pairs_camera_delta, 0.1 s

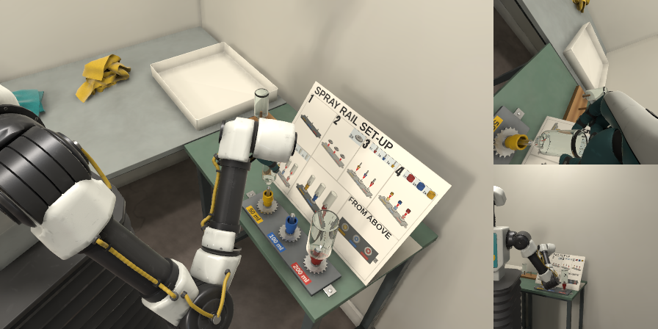R 52 -6 919, 34 48 81, -51 -63 59, 18, tips 15 23 124, 15 68 125, 7 45 63, -10 42 56, -22 42 51. Base. Camera 1631, 0 -69 -72

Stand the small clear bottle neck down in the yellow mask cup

position x=+0 y=+0 z=+0 rotation rx=-0.1 ry=+0.0 rz=+0.1 grip=-16 thumb thumb_x=+0 thumb_y=+15 thumb_z=-3 index index_x=+2 index_y=-13 index_z=-3 middle middle_x=+0 middle_y=-1 middle_z=+1 ring ring_x=+0 ring_y=+1 ring_z=-1 little little_x=+0 little_y=+0 little_z=-1 | base forward=+0 left=+0 turn_left=+0.0
